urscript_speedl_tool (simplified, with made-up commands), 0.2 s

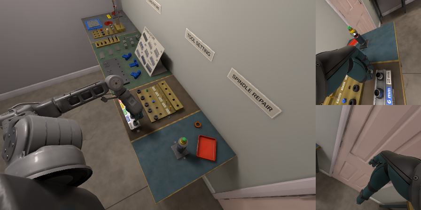R 345 300 -346, 0 100 0, 89 0 45, 96, tips 15 -12 123, 21 106 124, 4 106 125, -13 107 122. L -121 684 384, 0 100 1, -83 0 55, 7, tips 15 -35 124, 25 -58 126, 6 -56 125, -10 -42 56. Base. Head 63 56. Camera 785, 0 83 56, 100 0 0

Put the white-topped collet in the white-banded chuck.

right: speedl(in_tool([0.000, 0.000, 0.000, 0.00, 0.00, 0.00]), a=5)
right: rq_move(0)
right: set_thumb([0.000, 0.000, 0.000])
right: set_index([0.000, 0.000, 0.000])
right: set_middle([0.000, 0.000, 0.000])
right: set_ring([0.000, 0.000, 0.000])
left: speedl(in_tool([0.027, 0.007, 0.009, 0.00, 0.00, 0.00]), a=5)
left: rq_move(255)
left: set_thumb([0.001, 0.018, 0.009])
left: set_index([0.001, -0.004, 0.005])
left: set_middle([-0.002, -0.008, 0.004])
left: set_ring([0.000, -0.009, -0.003])
set_base([0.000, 0.000, 0.00])
set_head([0.00, 0.00])
